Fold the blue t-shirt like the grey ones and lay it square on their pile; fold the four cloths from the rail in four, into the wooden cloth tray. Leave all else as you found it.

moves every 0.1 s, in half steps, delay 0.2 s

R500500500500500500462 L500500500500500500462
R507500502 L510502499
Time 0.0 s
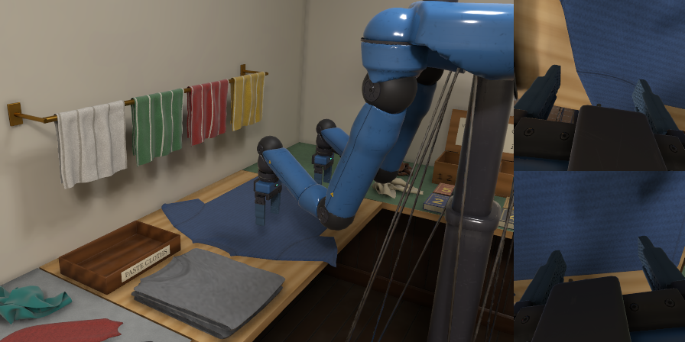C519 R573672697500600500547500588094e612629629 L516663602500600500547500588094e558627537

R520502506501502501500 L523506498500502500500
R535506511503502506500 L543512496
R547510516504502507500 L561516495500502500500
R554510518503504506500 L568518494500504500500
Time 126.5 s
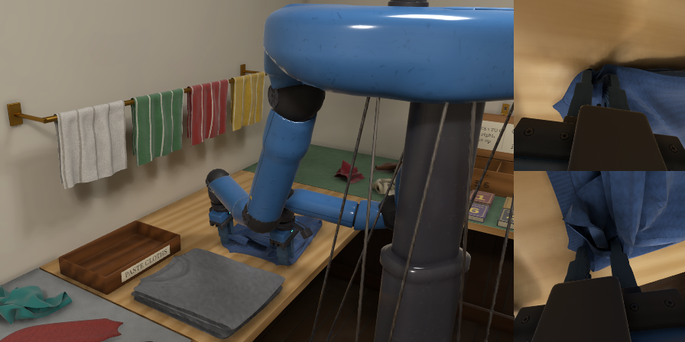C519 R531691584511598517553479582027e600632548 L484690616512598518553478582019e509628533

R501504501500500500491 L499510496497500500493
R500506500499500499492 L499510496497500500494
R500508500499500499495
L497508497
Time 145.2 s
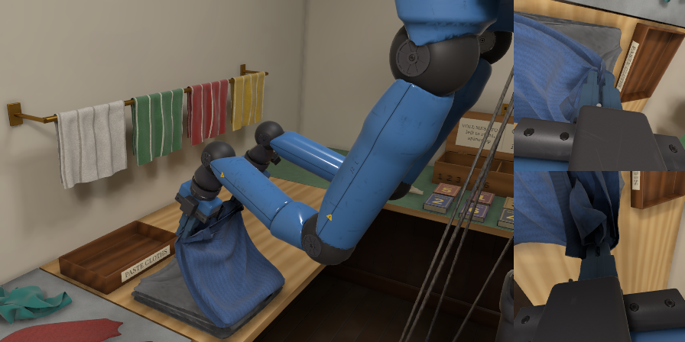C519 R491634564462590522423456546004e586599522 L462634515462590522423456547008e537599445

R506500495 L506498495 B503500500
R506500497 L507500496 B504500500
R507500496 L507500496 B504500500
R509500495 L509500495 B506500500
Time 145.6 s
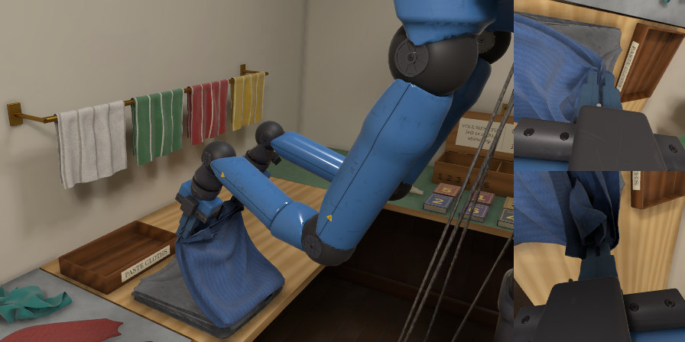C519 R491634563462590522423456546004e586600522 L462633515462590522423456546008e537599445

R510500493 L512500492 B507500500
R512500492 L513498491 B507500499
R513500491 L513500491 B508500499
R516498488 L515500489 B509500500
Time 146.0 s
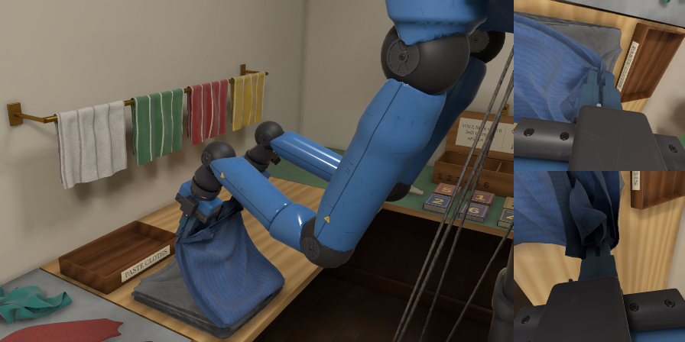C519 R491634564462590522423456546004e586601523 L462634515462590522423456546008e537600445

R517498489 L516498488 B510500500
R517500489 L518500487 B511499500
R518500487 L519500488500498500500 B512499500
R520500487 L519500488 B512500499
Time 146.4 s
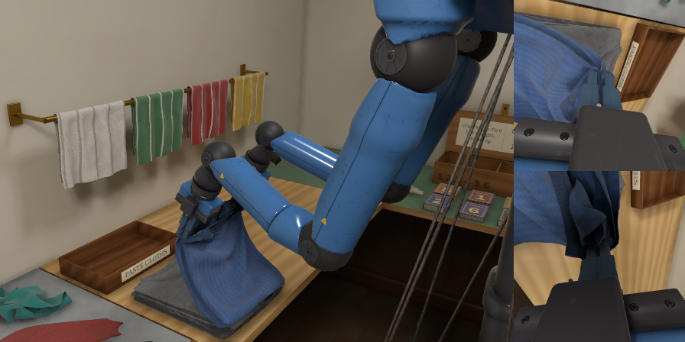C519 R491634564462590522423456546004e586602523 L462634515462590522423456547008e536602444

R522500485 L522500485 B513500499
R522498482 L522498482 B514500500
R522500482 L522500482 B514500500
R523500484 L523500484 B514500499
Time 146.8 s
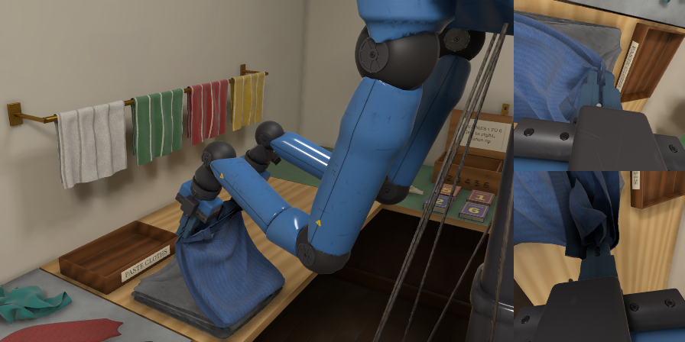C519 R491634564462590523423456546004e586603524 L462634515462590522423456546008e535603444

R525500483 L525500483 B515500499
R526500484 L525498483 B516500500
R526500484 L526500481 B516499500
R525500483 L528500483 B516499499
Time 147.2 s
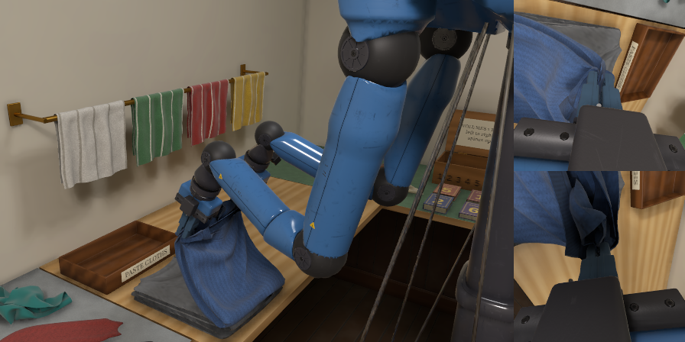C519 R491634563462590523423456546004e586605526 L462634515462590522423456546008e534605444

R526500481 L528500483 B516500499
R528500480 L528498480 B517500499
R528498480 L526500478 B517500500
R528500480 L528500480 B517500500
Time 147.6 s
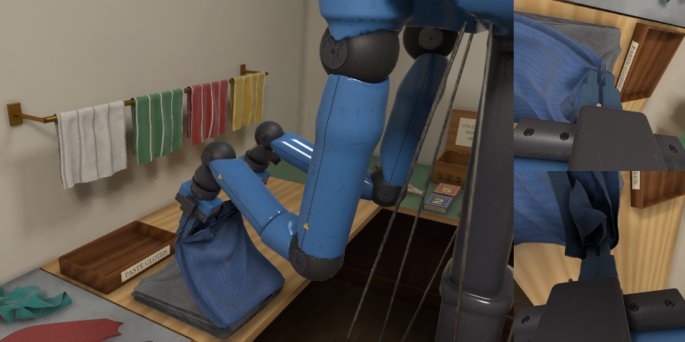C519 R491634564462590523423456546004e586606527 L462634515462590522423456546008e532606443

R526500481 L529500481 B517500499
R526500481499498499500 L528500480 B517499499
R528500483 L526500481 B517499500
R528500483 L528500483500498500500 B516500500
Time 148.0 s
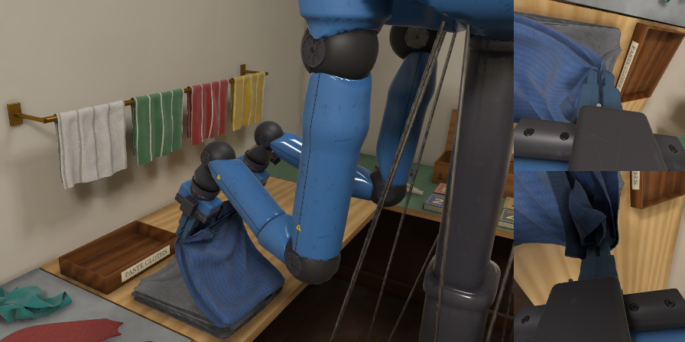C519 R491634564462590523423456546004e586607529 L462634515462590523423456547008e530607442

R526500481 L528498483 B516500499
R526498481 L526498481 B516500499
R526498481 L525500480 B516499499
R525500483 L525500483 B516500500
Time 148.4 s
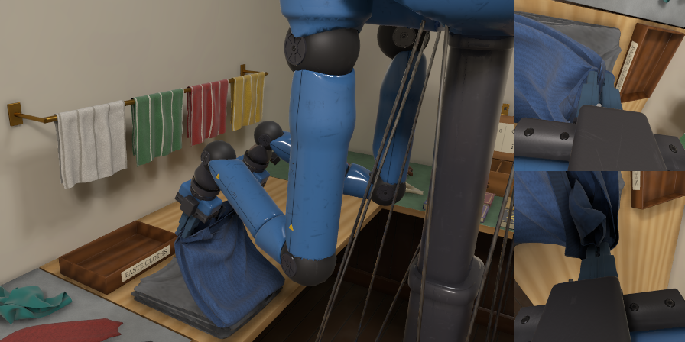C519 R491634564462590522423456546004e586607531 L462633515462590522423456546008e528607441

R525502483 L526500484 B515500500
R523500484 L525500483 B515500499
R523500484 L522500482 B514499499
R522498485 L522498485 B514500500
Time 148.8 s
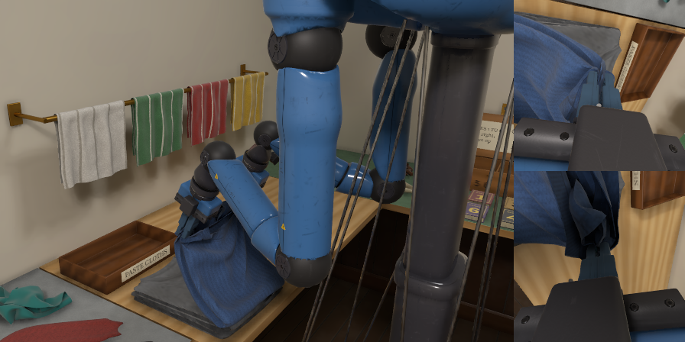C519 R491634564463590522423457546004e586607534 L462634515462590522423456546008e526607439

R522498485 L522498485 B513500500
R520500487 L520500484 B512500499
R518500487 L518500487 B511499499
R518500487 L519500488 B511500500
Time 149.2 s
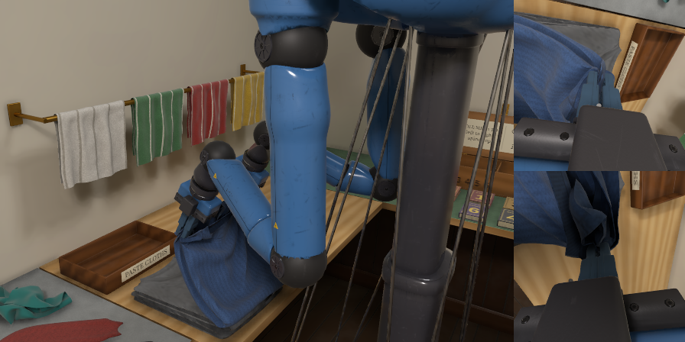C519 R491634564463590522423457547004e587606536 L462634515462590522423456546008e523606437

R517500489 L517498489 B510500500
R515498489 L515498489 B509500500
R515500489 L515500489 B508500500
R513500491 L512500492501498499500 B508500500
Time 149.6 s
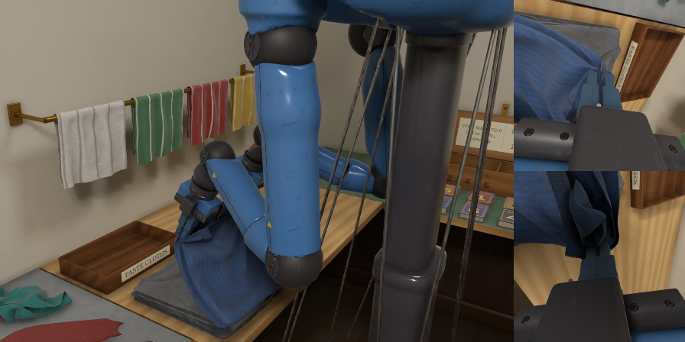C519 R491634564463590522423456547004e588606539 L462634515462590522423456547008e521605436

R510498493 L512500492 B507500499
R509500495 L509500492 B506500500
R509500495 L506498495 B504500500
R506498495 L506498495 B504499500
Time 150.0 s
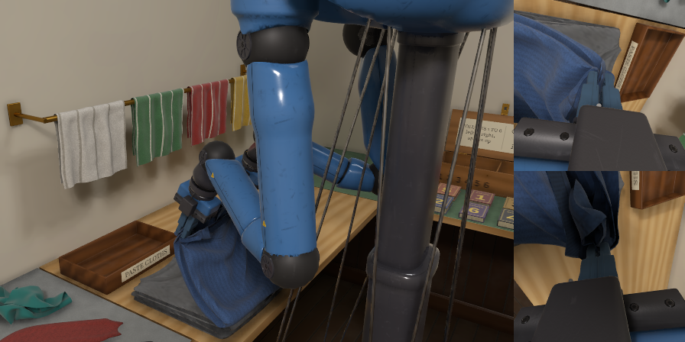C519 R490634564463590522423457547004e588605541 L462634515462590523423456546008e520605435

R504498496 L507500496
R504500499 B502500500
hold
hold
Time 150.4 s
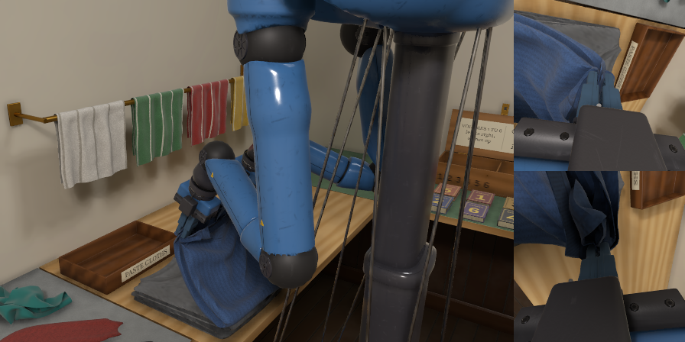C519 R490634564463590522423457547004e588605542 L462634516462590523423456546008e519604434

hold
R500500500 L500500500
R496504504497500497500 L496504504499500499500
R490510509497500494500 L490510509497500494500
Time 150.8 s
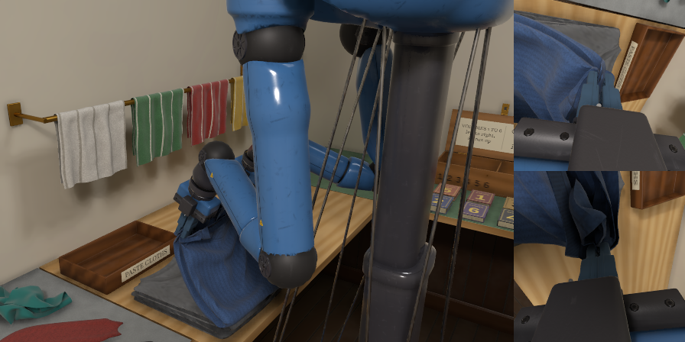C519 R490634564463590522423457547004e588604542 L461634515462590523423456546008e519604434

R481516515496498490500 L482516513495498491500
R475522517495498488500 L477522516493498490500
R472524520492498488500 L475524517493498487500
R475524517492498488500 L478524518493498487500
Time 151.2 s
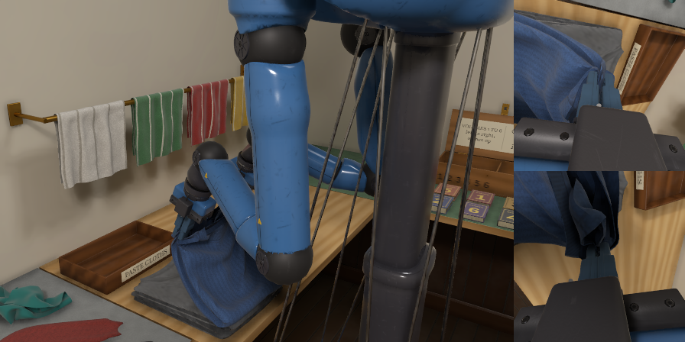C519 R487637566467592519420462547004e583606542 L459637518466592520421461547008e517605439

R477524516495498488500 L480524516492500488500
R478526518493498487500 L480526516493500487500
R478526518493500487500 L480526513493498487500
R478526515493500487500 L480526513492498488500
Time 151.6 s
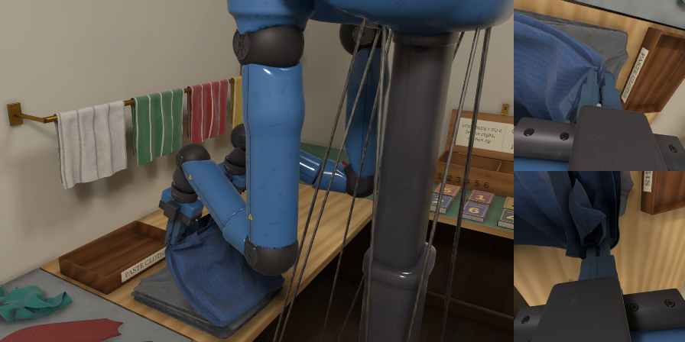C519 R482642570476596514417472548004e572607543 L454642522475596514417472548007e512607448

R477526513493498487500 L480528513492500488500
R478528515493498487500 L481528515492500486500
R481528515493500487500 L481528512492498486500
R480528513493500487500 L481528512493498487500
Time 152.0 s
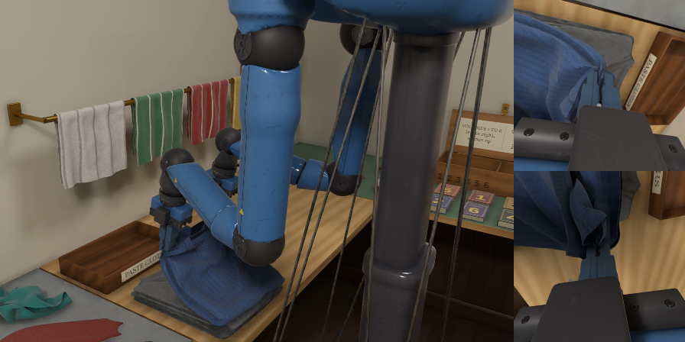C519 R477649574485599509414483548004e562607546 L449649525485599508414483549007e506607457

R480530513492498486500 L481530512493498487500
R480530513491498487500 L481530512493498487500
R481530512492500488500 L484530512493500487500
R481530512493500487500 L483530511493500487500
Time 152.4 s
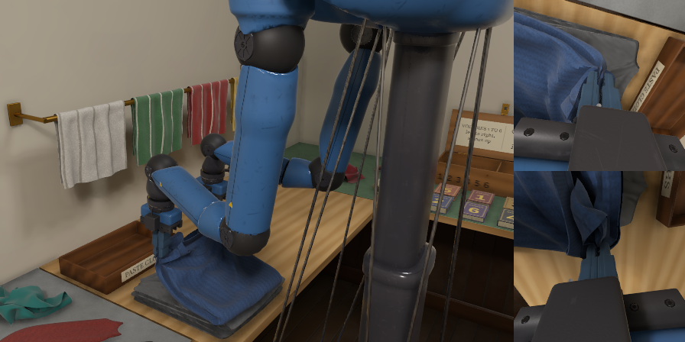C519 R472656577496600503413495548004e551606550 L445656527495600502413495548007e500606464

R481532512492500486500 L483530511492500486500
R483532511491500484500 L483530511491500484500
R485530511492500483500 L484532509491500484500
R483530511492500483500 L484532509492500483500
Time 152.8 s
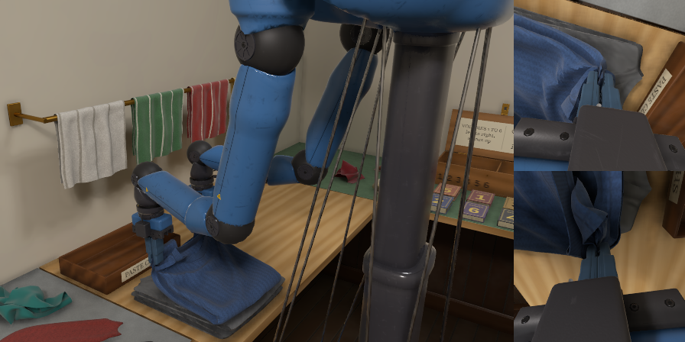C519 R468663580506600496413508548003e541603554 L441663530506600496413507548007e492604472

R483532511489500483500 L484532509491500481500
R486530508491500484500 L484530509491500484500
R487524507493500487500 L488524508493500487500
R493516504496500490500 L491516505496500490500
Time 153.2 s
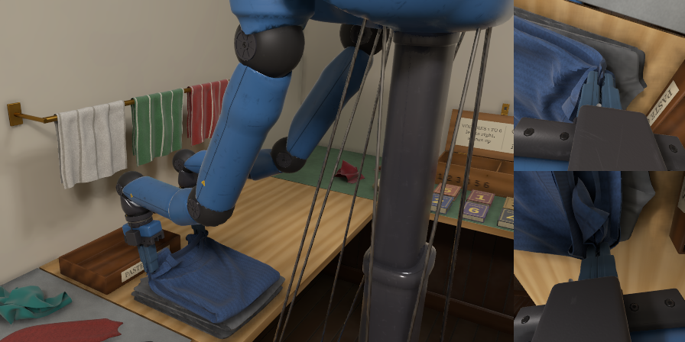C519 R465670582520597489415523547003e527597560 L437670532520597489415523547007e482599481

R497508503 L496508501
R500502500499500499500
hold
hold
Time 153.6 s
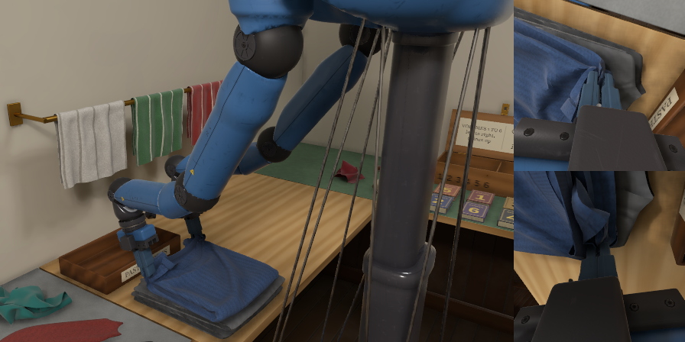C519 R463674583526596486416529546003e518591563 L436674533526596486416529546007e475594487

hold
hold
hold
hold
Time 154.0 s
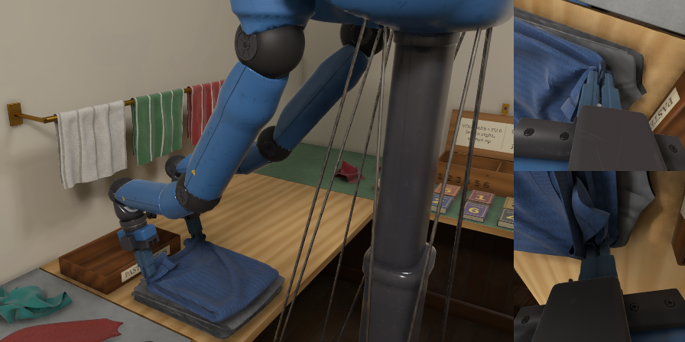C519 R463674583526596486416529546003e518590564 L436673533525596486416529547007e475594487

hold
hold
R501496501 L500498500
Re509514498 Le500510500
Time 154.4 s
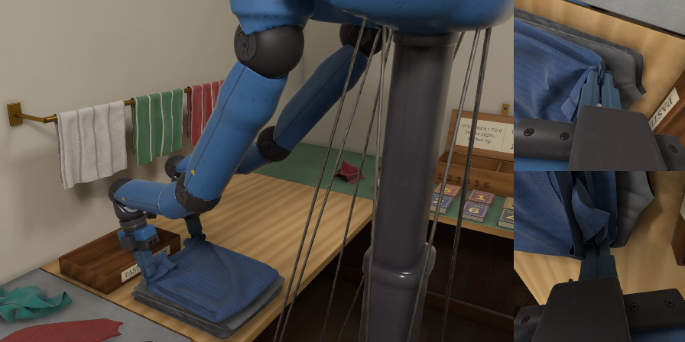C519 R463674583526596486416529546003e518590564 L436673533525596486416529547007e475594487

Re510526496 Le503520497
Re509524498 L500498500499500499500e501520499
Re516548494 Le506542495
R501498499e516556494 Le509552492
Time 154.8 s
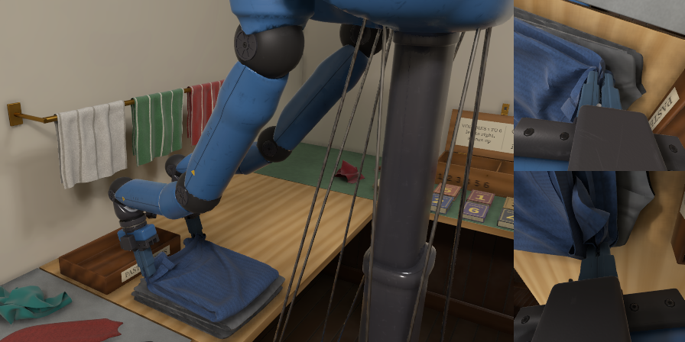C519 R463673583526596486416529546003e518590564 L436673533525596486416529547007e475594487

Re510550496 Le507548493
Re507546496 Le504546496
Re506546497 Le504544496
R500500500e504544499 Le503542497
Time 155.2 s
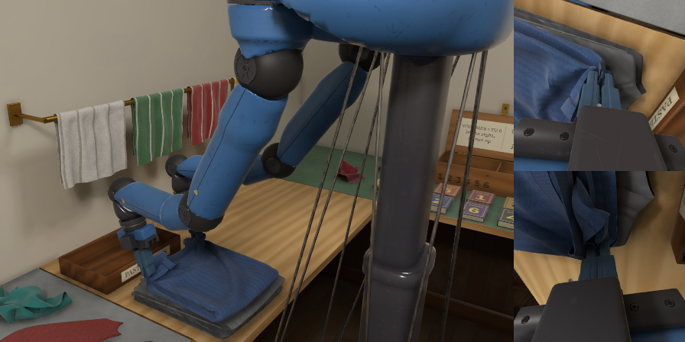C519 R463673583525596486416529546003e521601562 L436673533526596486416529546007e477604486

Re501538499 Le501538499
R500500500e501532499 L500500500e500532500
Re501526499 Le500526500
Re500520500 L500502500e500520500
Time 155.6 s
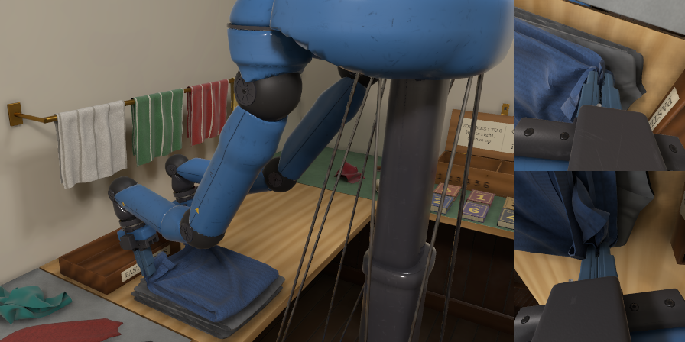C519 R463673583526596486416529546003e522611562 L436673533526596486416529546007e477614485

R500502500 Le500512500
hold
hold
hold
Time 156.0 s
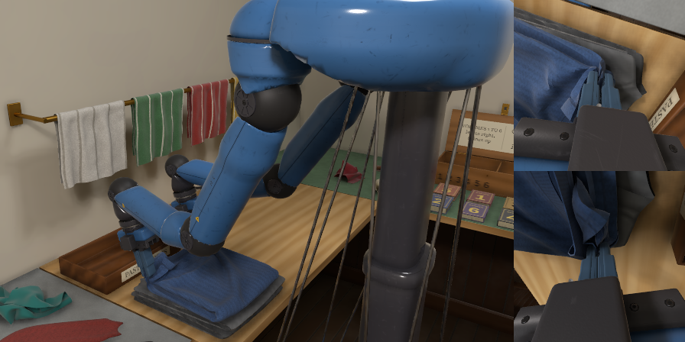C519 R463673583526596486416529546003e522616562 L436673533526596486416529546007e477618485

hold
R499502501499500499500 L497502503499500499500
R497504503497500494500 L494504505496500496500
R491506505496502493500 L488508508496502493500
R490510507495504491500 L484510509495502491500
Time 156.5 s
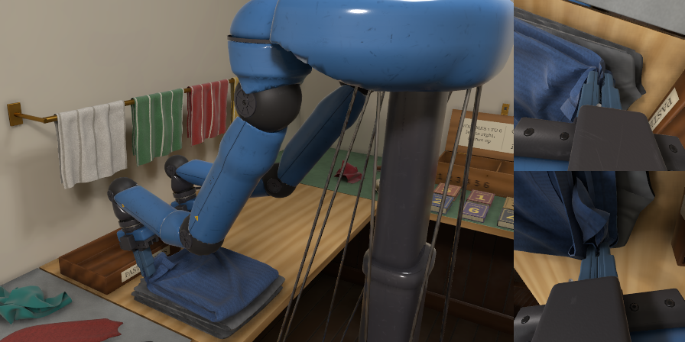C519 R463674583527595485417531546003e522616562 L435674533527595485417531546007e477618485

R490512507493504490500 L484512509493502490500
R490512507493502490500 L484512509493502490500
R488512505493502490500 L486512508495502488500
R490512504495502491500 L487512507496502490500
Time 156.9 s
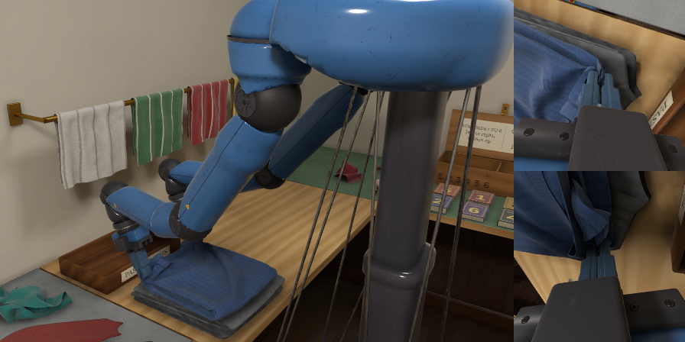C519 R461676584533592480420539546003e515611565 L432676535533592480420539546007e471612491

R493510504496502493500 L488510505496502493500
R496506501497502494500 L493506504496502496500
R499502501499500496500 L496504501
hold
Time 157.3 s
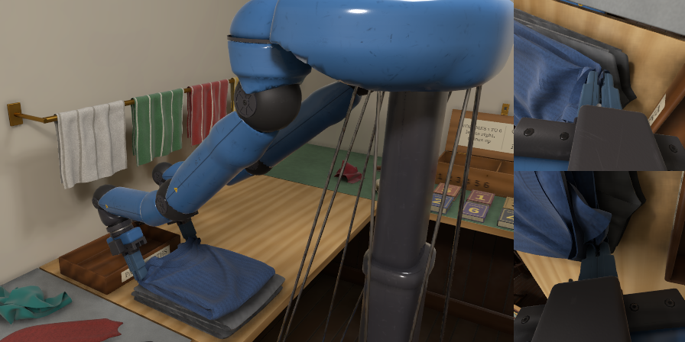C519 R459679585539589476424546546003e507602569 L430678537540589476424546545007e462604498

R500502500500500500500
hold
hold
L499502501
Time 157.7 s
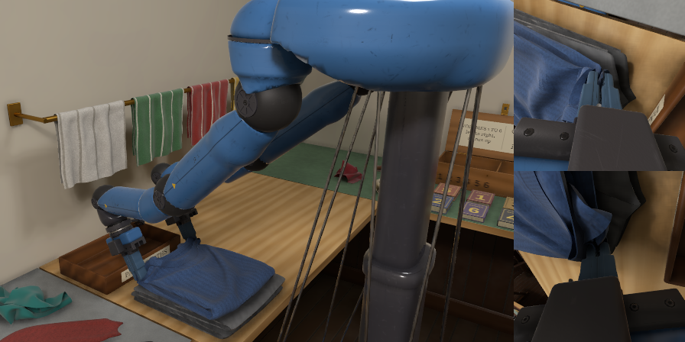C519 R459679585540588476424547546003e505599570 L430679537540588475424547545007e461601499

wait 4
R499500501500500500517 L499502501500500500514
hold
hold
hold
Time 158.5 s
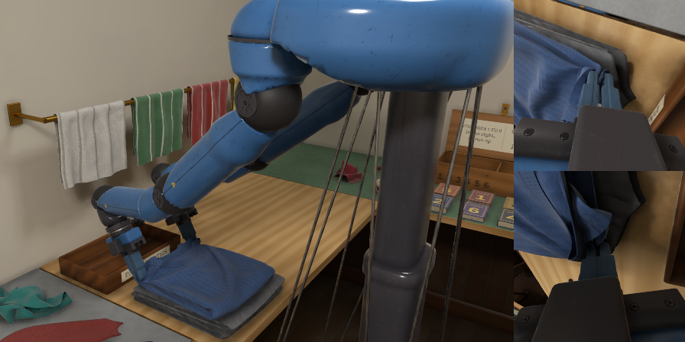C519 R459679585540588476424547546003e505599570 L430679537540588475425547545007e461601499

hold
hold
L501500499
hold
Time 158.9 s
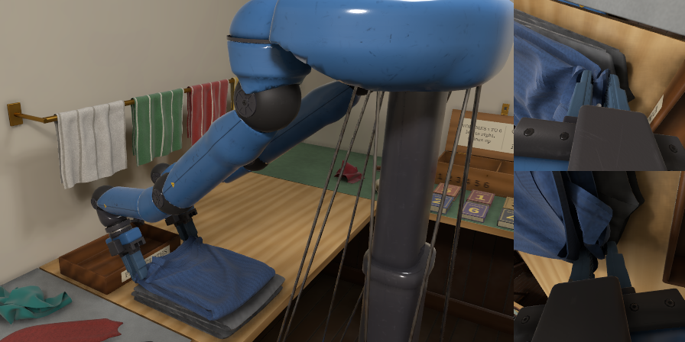C519 R459679585540588476424547546020e504599571 L429679537540588475424547545021e460601499

hold
hold
hold
hold
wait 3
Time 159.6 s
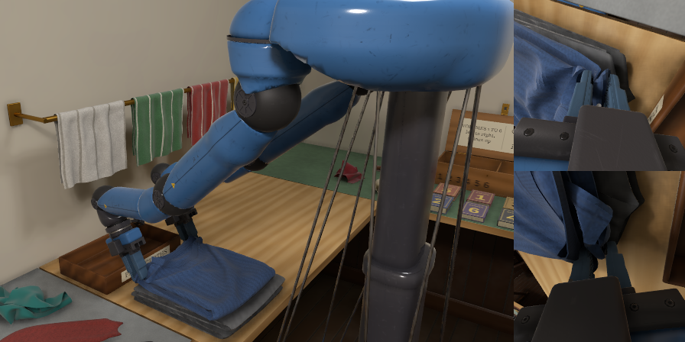C519 R459679585540588476424547546020e504599571 L429679537540588475424547545021e461601499

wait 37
L500498500
R496492501 L496492501501500501500
R490484504501500501500 L491484505
R488474505503502506500 L490476507504502504500
R491468505507502510500 L490468507507502510500
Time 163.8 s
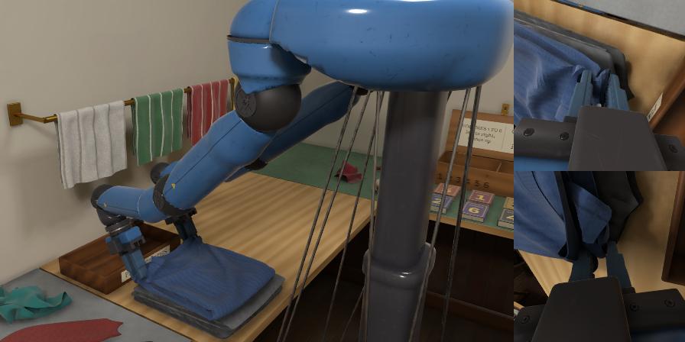C519 R458678586540588476424547546020e504599571 L429678537539589476424546546021e461601499

R497464503509500516500 L497464503509500516500
R501464499512500522500 L500462500513500520500
R506464497515502525500 L503464497513502523500
R507464496515502522500 L503466497513502523500
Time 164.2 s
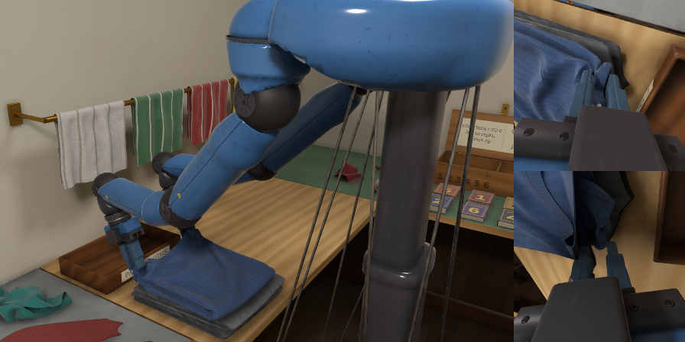C519 R456671587531593481421536549020e510605568 L427671539531593481421536549021e465607495

R509466495513502520500 L504466496513502520500
R510468493512500519500 L509468495512502519500
R515470489512500519500 L513470491512502519500
R518470487512502519500 L517470489512500519500
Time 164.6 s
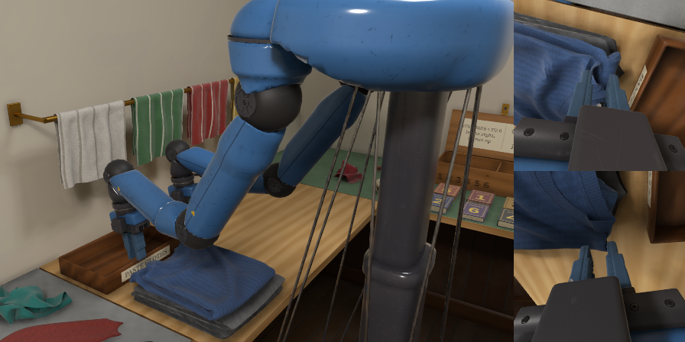C519 R458663586514599491417517553020e522615562 L428663538514599491417517553021e474616488

R519474488511502515500 L516474491509500516500
R514482492507500510500 L512482492507502510500
R507492496503500506500 L506492495503500506500
R501498499
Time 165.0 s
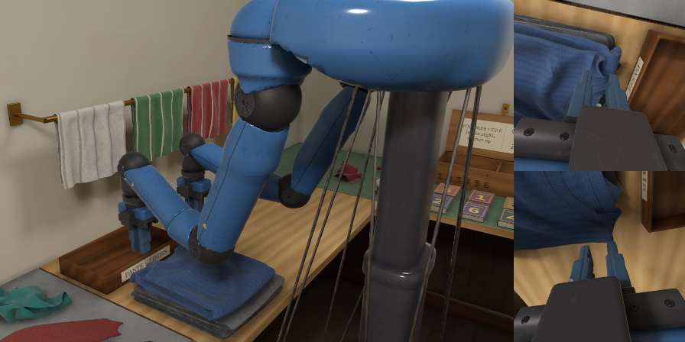C519 R461657583501600500416501554020e532621558 L431657536501600500416501554021e482621481

hold
L499500501
hold
hold
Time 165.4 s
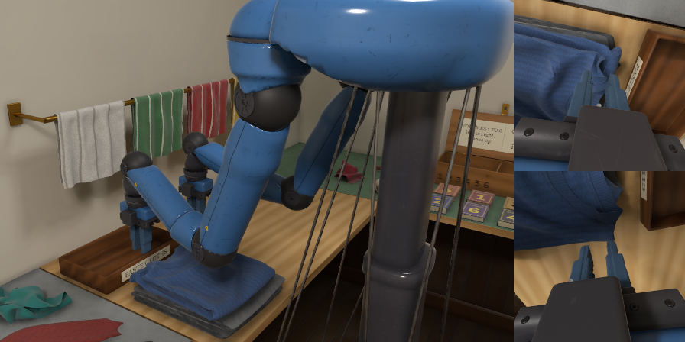C519 R462656583499600500416500554020e534622557 L431657535500600500416500554021e484622480

hold
R501498499
hold
hold
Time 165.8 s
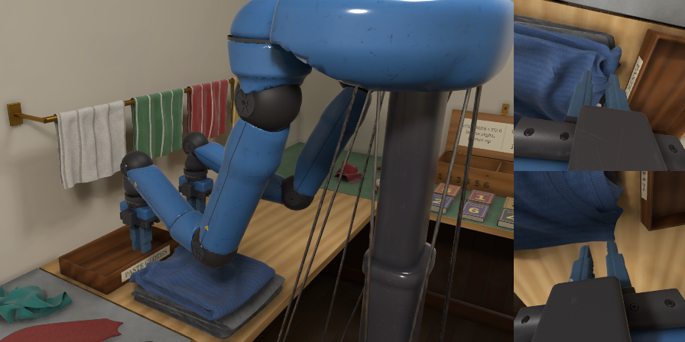C519 R462656583499600500416500554020e533622557 L431656535500600500416500554021e484622480

hold
R496510504500500500492 L501508507500500500492
R491522508 L502520514
R487532509 L502532520
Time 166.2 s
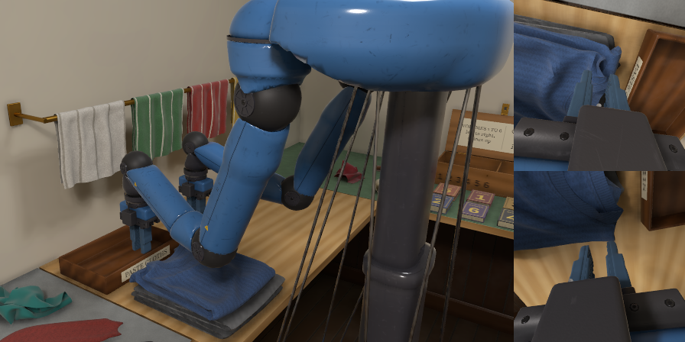C519 R462656583500600500416500554020e534622557 L431657536500600500416500554021e484622480

R485542511 L499542523
R487548509500500500500 L498544518500502500500
R493548507 L498542510
R497548503 L498540504
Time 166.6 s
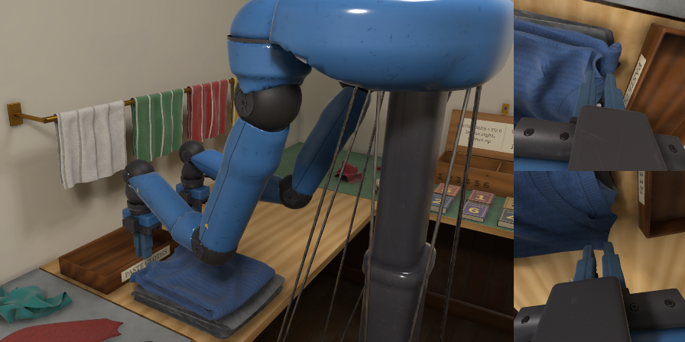C519 R459664585500600500416500554012e532622557 L431665540500600500416500554013e484622482

R499546501 L500538500
R500538500 L500530500
R500528500 L500522500
R500516500 L500512500
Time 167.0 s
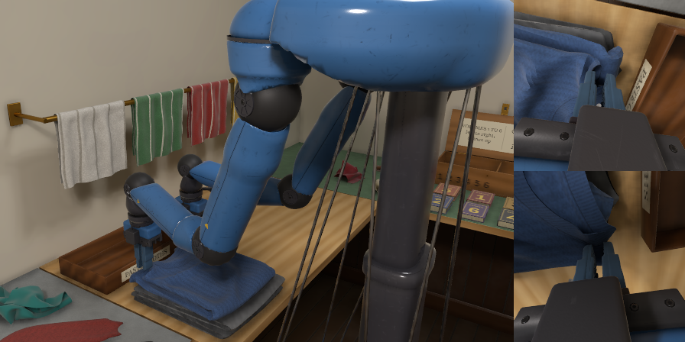C519 R458675586500600500416500554012e532622558 L431673541500600500416500555013e484622482

hold
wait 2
R501500499
R501502499 L500502500
R500504500
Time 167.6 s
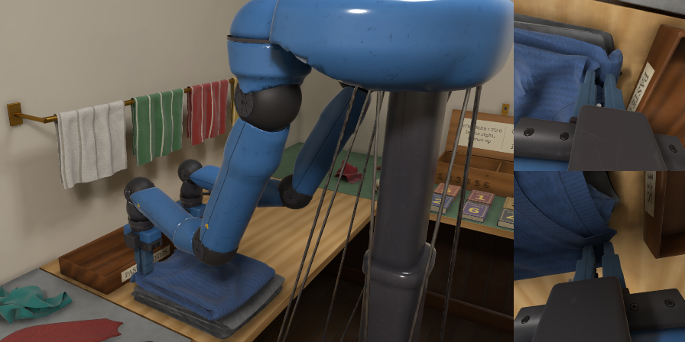C519 R458678586500600500416500554012e533622557 L431676541500600500416500555013e484622481

hold
L500500500
L500502500
R500502500
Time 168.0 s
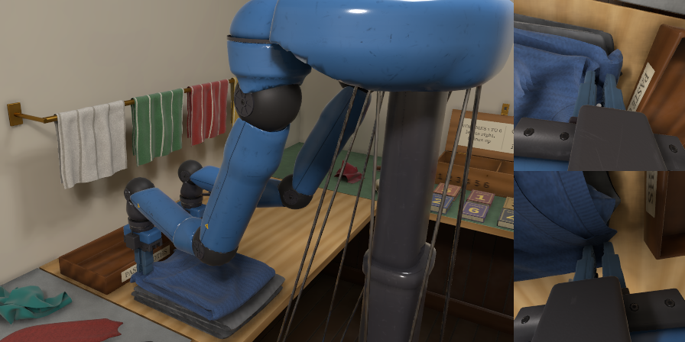C519 R458678586500600500416500554012e533622557 L431676541500600500416500555013e484622481

R500504500
L500502500
hold
hold
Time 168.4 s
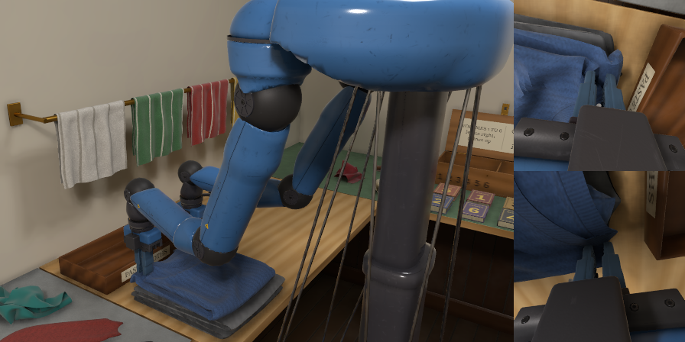C519 R458679586500600500416500554012e533622557 L431676541500600500416500555013e484622481

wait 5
R501478499 L501482499
R501454499 L500460500
R500436500501500501500 L500440500501504501500
R499426501503500503500 L500430500501510504500
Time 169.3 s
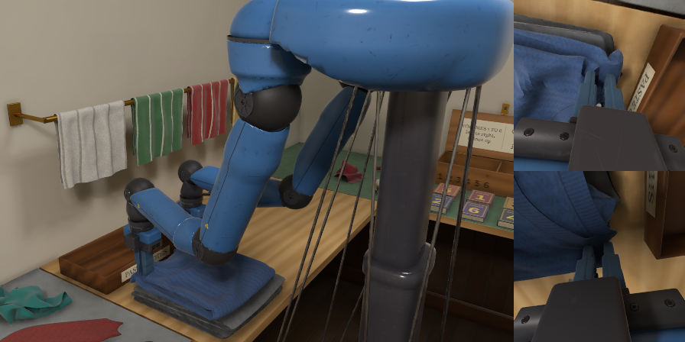C519 R458677586500600500416500554012e533622557 L431675541500600500416500555013e484622481

R496428498505500509500 L497434500501518510500
R493436498509500513500 L494440500502526514500
R494444497509500513500 L494444497502530517500
R493446495509500513500 L493448495504532519500
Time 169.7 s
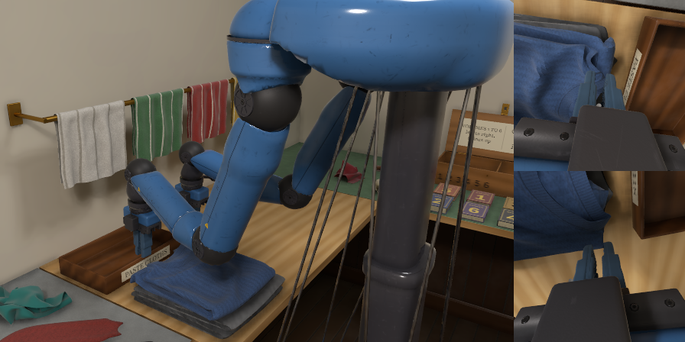C519 R458662586496600502416495554012e533622557 L430661541496600501421496561013e484622482

R490450495509500516500 L492450497504532519500
R490452495509500516500 L490452498502530517500
R490456495509500513500 L492456500502530517500
R489458494509500513500 L493458498504530519500
